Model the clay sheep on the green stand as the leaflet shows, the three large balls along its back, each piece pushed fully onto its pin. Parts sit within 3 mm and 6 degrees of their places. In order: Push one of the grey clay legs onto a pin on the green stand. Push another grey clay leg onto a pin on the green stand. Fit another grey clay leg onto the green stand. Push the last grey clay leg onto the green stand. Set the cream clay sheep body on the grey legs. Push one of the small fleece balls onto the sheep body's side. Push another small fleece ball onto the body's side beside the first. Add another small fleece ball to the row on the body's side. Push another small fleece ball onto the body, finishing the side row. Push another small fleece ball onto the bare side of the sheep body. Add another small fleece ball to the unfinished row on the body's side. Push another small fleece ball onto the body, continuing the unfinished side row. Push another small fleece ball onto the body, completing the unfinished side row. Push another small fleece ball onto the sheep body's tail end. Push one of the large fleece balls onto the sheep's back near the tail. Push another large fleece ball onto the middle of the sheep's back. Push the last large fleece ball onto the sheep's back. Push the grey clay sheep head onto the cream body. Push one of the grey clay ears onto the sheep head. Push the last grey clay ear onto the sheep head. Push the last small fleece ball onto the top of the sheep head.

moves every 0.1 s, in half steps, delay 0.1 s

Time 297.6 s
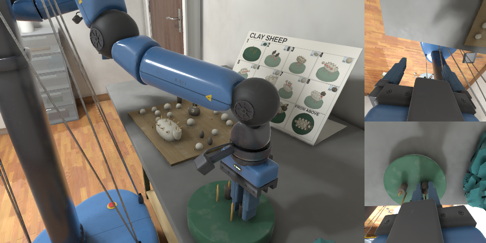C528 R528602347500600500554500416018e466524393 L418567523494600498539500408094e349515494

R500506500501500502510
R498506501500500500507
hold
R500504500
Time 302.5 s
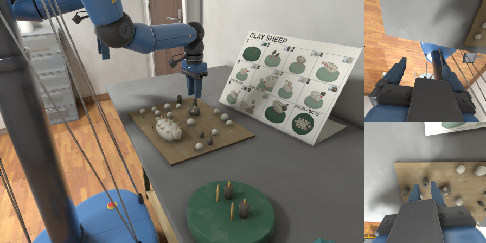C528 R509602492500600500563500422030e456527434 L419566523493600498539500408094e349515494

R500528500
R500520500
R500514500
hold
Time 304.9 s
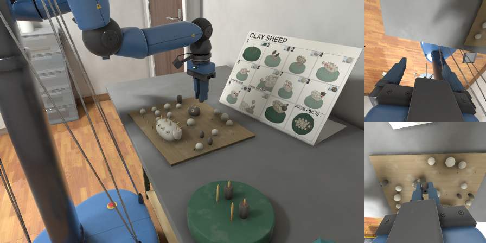C528 R514594466500600501561501420018e447531419 L419566523493600498539500408094e349515493

R502490392497502500500
R501490391
R502490389499502498500
R502492389499504498500
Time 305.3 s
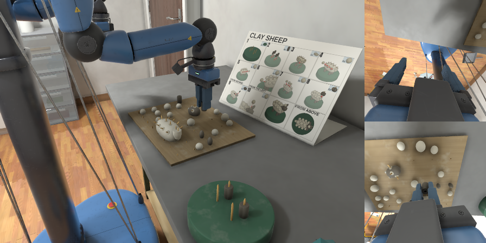C528 R515592442501600501560500420018e438531414 L419566523494600498539500408094e349515494

R501492391
R501490391
R501490391498502501500
R503488391
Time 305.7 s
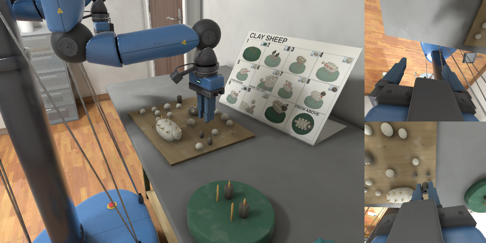C528 R515590418501600502558501419018e435531414 L419566523493600498539500408094e349515494

R502488389496502501500
R502490389496504501500
R502490389
R502490389498502501500
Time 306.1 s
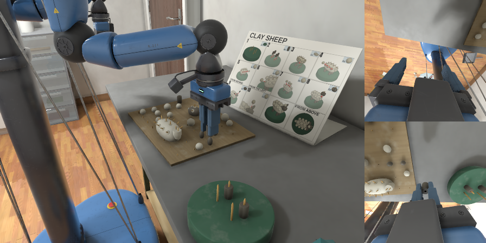C528 R515587395501600501557500418018e439531414 L419566523494600498539500408094e349515494

R501490391
R500492393497502500500
R501494401
R501500413498502501500
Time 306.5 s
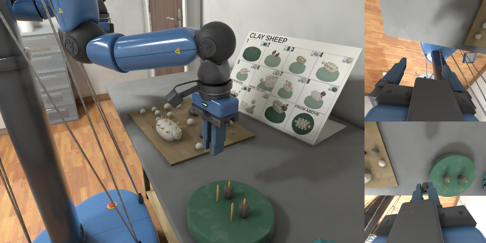C528 R516585371501600500556500417018e446531409 L419566523493600498539500408094e349515494

R503506428
R501516450
R500520472
R498514488500502500500
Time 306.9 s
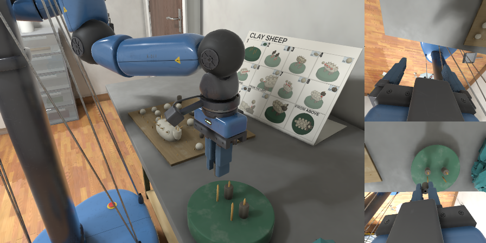C528 R516588358500600500555500417018e451530405 L419566523493600498539500408094e349515494

R500502497
hold
hold
R500506500
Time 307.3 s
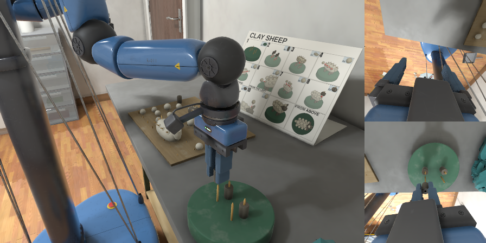C528 R516588357500600500554500416018e451530404 L419566523493600498539500408094e349515494

R502512499
R502514499
R500516500
R498520501
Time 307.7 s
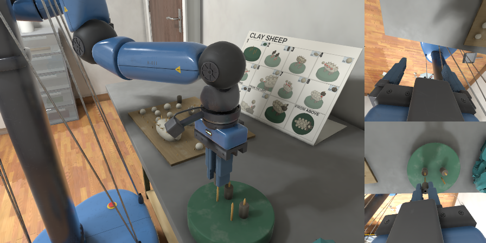C528 R516591357500600500554500416018e452530404 L419566523493600498539500408094e349515494

R498524501
R500528500
R502530499
R500530500
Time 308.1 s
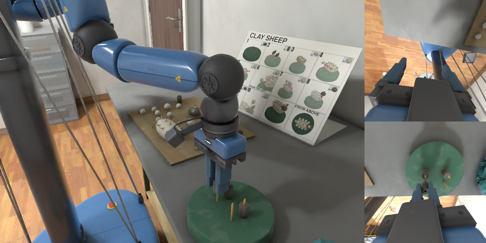C528 R516597357500600500554500416018e452530404 L419566523493600498539500408094e349515494

R500528500
R500520500
R500512500
hold
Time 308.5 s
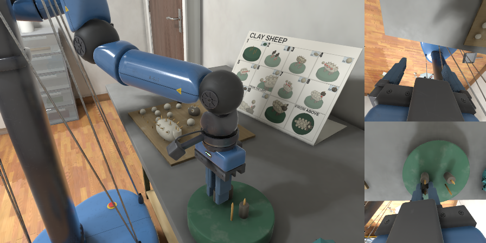C528 R516602357500600500554500416018e453529403 L419566523493600498539500408094e349515494

hold
hold
R500506500500500500510
R500506500500500500507
hold
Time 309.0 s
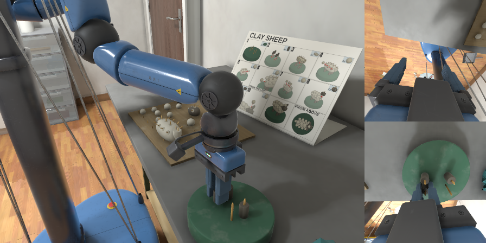C528 R516602357500600500554500416018e453529403 L418567523494600498539500408094e349515494

hold
hold
hold
R498498501
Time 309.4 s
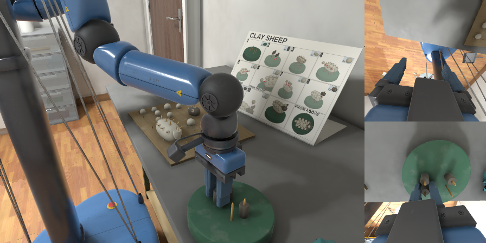C528 R516603357500600500554500416025e453529403 L419566523493600498539500408094e349515494

hold
hold
hold
hold
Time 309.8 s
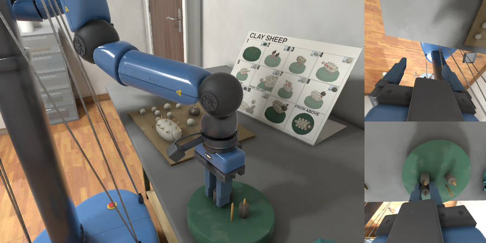C528 R516603357500600500554500416025e453529404 L419566523494600498539500408094e349515494

R500486500500500500505
R501468502
R499456506
R497450513
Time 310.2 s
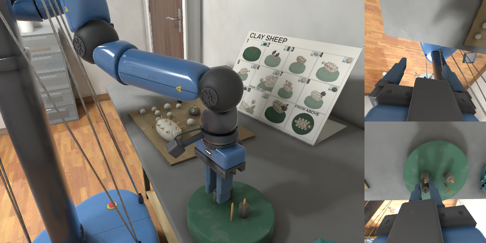C528 R516598357500600500554500416030e452530404 L419566523493600498539500408094e349515494

R495456535
R493468560
R489484581500502500500
R487494594
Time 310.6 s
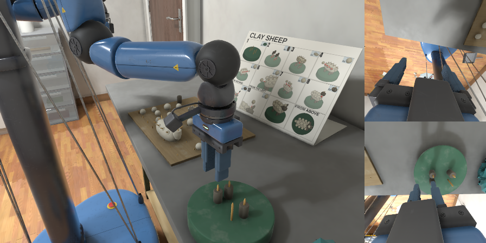C528 R515590367500600500554500416030e445531410 L419566523493600498539500408094e349515494

R484500604
R484504606
R484504606501502502500
R485504608
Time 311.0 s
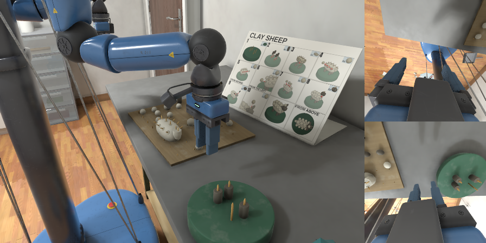C528 R511590390500600499553499415030e434531415 L419566523493600498539500408094e349515494

R485504608502502499500
R484504606
R484504606503502500500
R485504608
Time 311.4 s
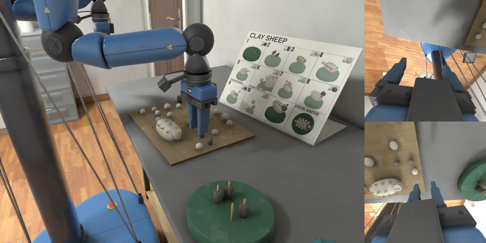C528 R508590413500600499552499415030e427530414 L419566523493600498539500408094e349515494

R484506606
R483506608502502499500
R484504609
R485504608503502500500
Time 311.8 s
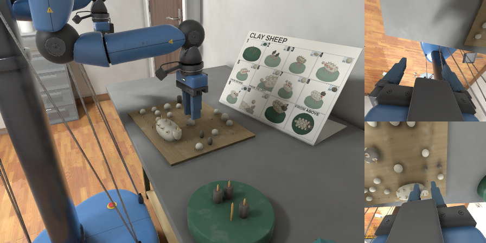C528 R504591437501600499551499414030e429531410 L419566523493600498539500408094e349515494

R484504606
R484502609501502502500
R484504609
R484504609
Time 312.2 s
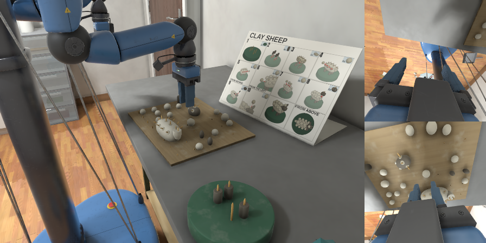C528 R500592460500600499550499413030e438531414 L419566523493600498539500408094e349515494

R484504609503502500500
R484504606
R484506604
R486508600501502502500
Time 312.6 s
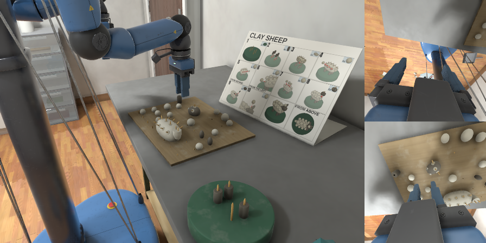C528 R497593484501600499549499413030e446530424 L419566523493600498539500408094e349515494

R487514585
R491520567
R495524541502500499500
R497526518
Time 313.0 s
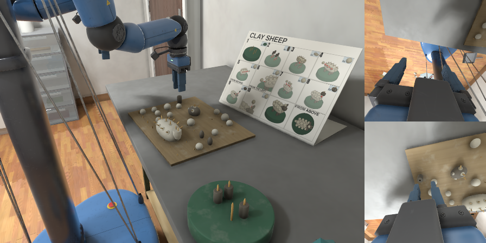C528 R494597501500600499548499412030e451528435 L419567523493600498539500408094e349515494

R499516506
R501504502
hold
hold
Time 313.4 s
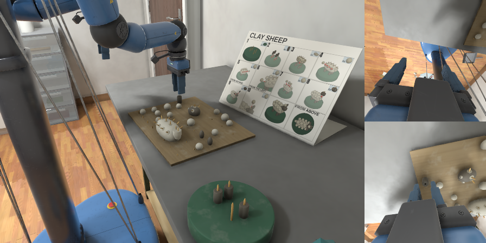C528 R494600502501600500548499412030e452528435 L419566523493600498539500408094e349515494

R500514500
R500530500501502502500
R497534500
R497528500
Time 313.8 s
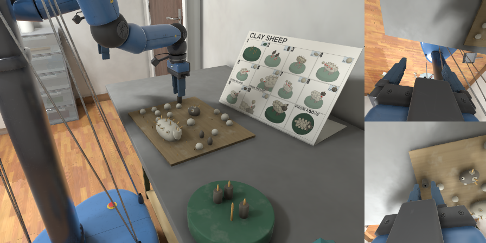C528 R494604502500600500547500412030e452527436 L419566523493600498539500408094e349515494

R500522500
R500514500
R500506500
hold
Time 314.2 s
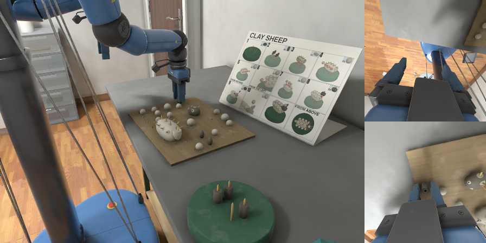C528 R493609502500600500547500412030e453527437 L419566523493600498539500408094e349515494

hold
R500500500500500500470
hold
hold
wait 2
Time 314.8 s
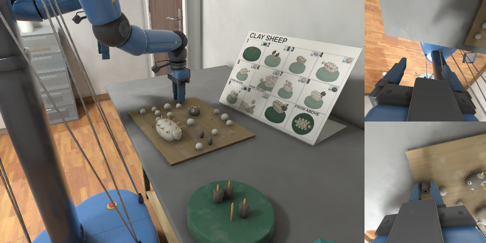C528 R494609502500600500547500412019e453527437 L419566523493600498539500408094e349515494

hold
hold
hold
R500480497
R501460492
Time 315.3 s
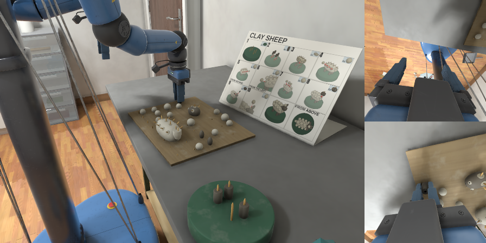C528 R494607502500600500547500412018e452527436 L419567523493600498539500408094e349515494

R506456464500502500500
R511462434
R516472412500504500500
R517480398500506500500
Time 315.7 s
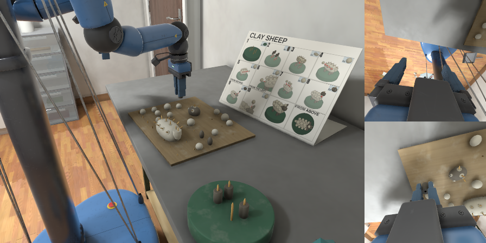C528 R496599489500600501546501411018e448530426 L419567523493600498539500408094e349515494

R517486392499506498500
R520488393497506500500
R519490394
R519490394499504498500
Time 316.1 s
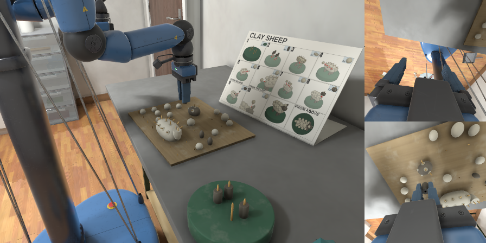C528 R500596466500600501542501409018e439531415 L419566523493600498539500408094e349515493

R520490393499506498500
R519490391499506498500
R517490392497506500500
R517490392497506500500
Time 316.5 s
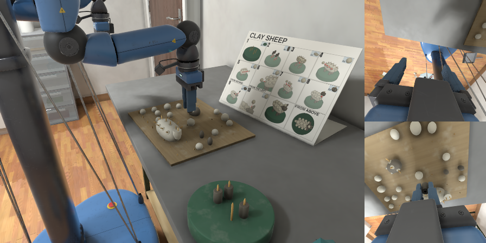C528 R504593443500600501538501408018e431531411 L419566523494600498539500408094e349515494

R519490391497506500500
R520490393497506500500
R520490393497504500500
R519490391497504500500
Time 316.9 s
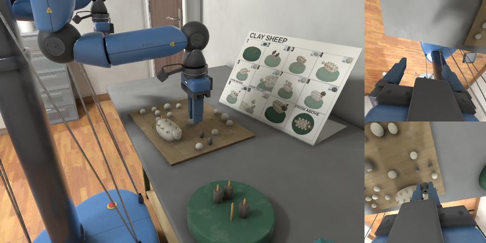C528 R508591419501600501535501406018e428531413 L419566523494600498539500408094e349515494

R519490391497506500500
R519490391497506500500
R519490391498506501500
R517490392498506501500
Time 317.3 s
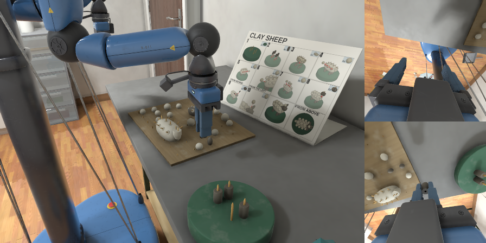C528 R513588396501600501530501405018e435531415 L419566523494600498539500408094e349515493

R517490392
R519490391498504501500
R519490391498506501500
R519490391497506500500
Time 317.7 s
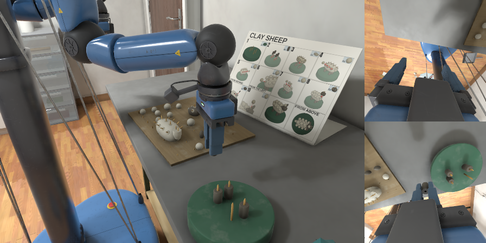C528 R517586372500600501527501404018e446531410 L419566523494600498539500408094e349515493

R517492395497506500500
R517494401498506501500
R515498415
R512506430500504500500
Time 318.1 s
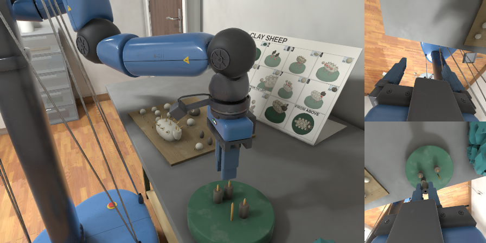C528 R520585351500600501523501403018e457528400 L419566523494600498539500408094e349515493

R507516455
R504518473
R501512489
hold
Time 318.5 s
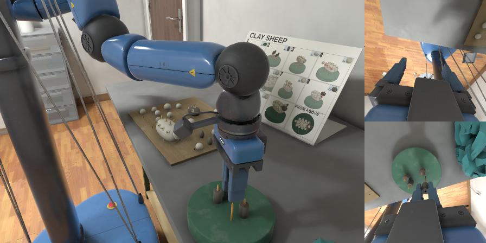C528 R521589344500600501522501402018e460526395 L419566523493600498539500408094e349515494

hold
hold
R500506500
R498512501498500501500
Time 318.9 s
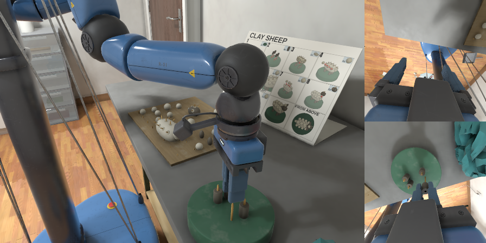C528 R521589344500600501522501402018e460526395 L419566523493600498539500408094e349515494

R500514500
R500516500
R500518500
R500524500
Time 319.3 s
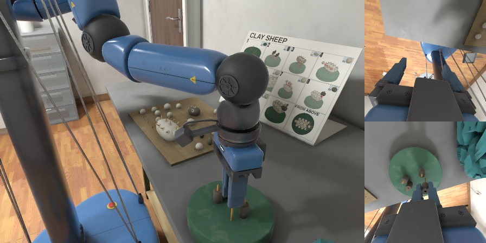C528 R521593344500600500522500402018e461526395 L419566523493600498539500408094e349515494

R498528501
R500530500
R500530500
R500526500
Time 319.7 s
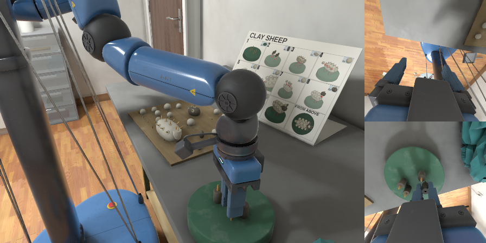C528 R521600344500600500522500402018e461526395 L419566523493600498539500408094e349515494

R500520500
R500512500
hold
R500504500
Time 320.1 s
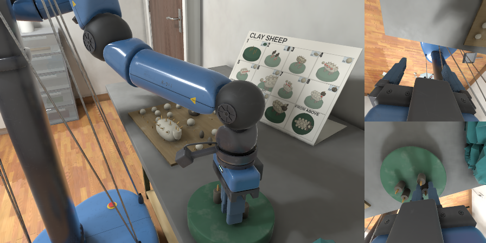C528 R521602344500600500522500402018e462526394 L418567523494600498539500408094e349515494

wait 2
R500504500501500502510
R500504500500500500507
R500504500500500500500
hold
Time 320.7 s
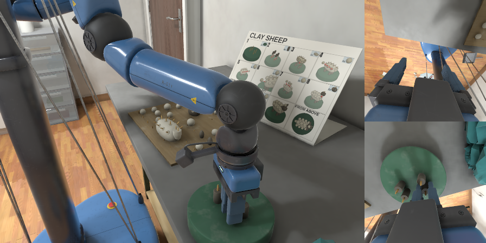C528 R521602344500600500522500402020e462526394 L418567523494600498539500408094e349515494

hold
hold
hold
hold
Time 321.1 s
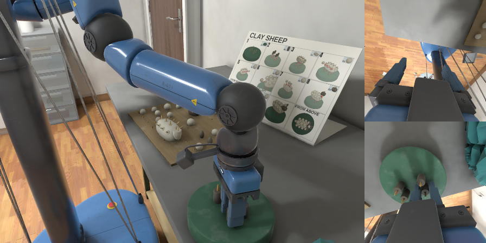C528 R521603344499600500522500402025e462526394 L419566523493600498539500408094e349515494

hold
R500486500
R500470500
R500456503500502500500
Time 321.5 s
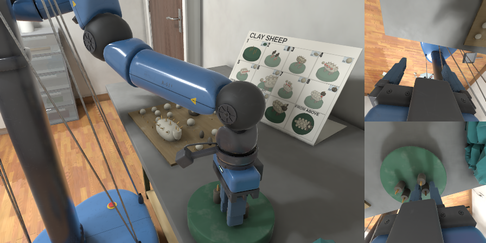C528 R521601344499600500522500402025e461526395 L419566523493600498539500408094e349515494

R499450511499504498500
R495454532497510497500
R491466549496516495500
R494482536497512497500
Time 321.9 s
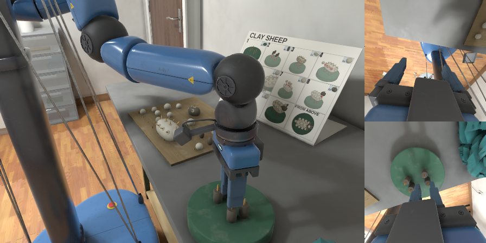C528 R521591349501600499516498401025e456528401 L419566523493600498539500408094e349515494

R499494514
hold
hold
hold
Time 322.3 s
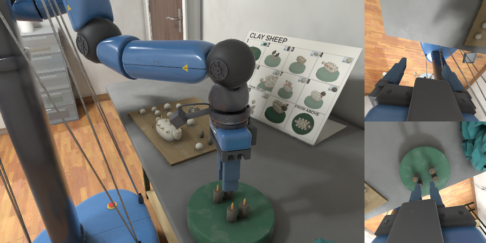C528 R520589352502600498513498401025e455529402 L419566523493600498539500408094e349515494

hold
R493498539495514497540
R488496580492528494540
R485496598491534492540
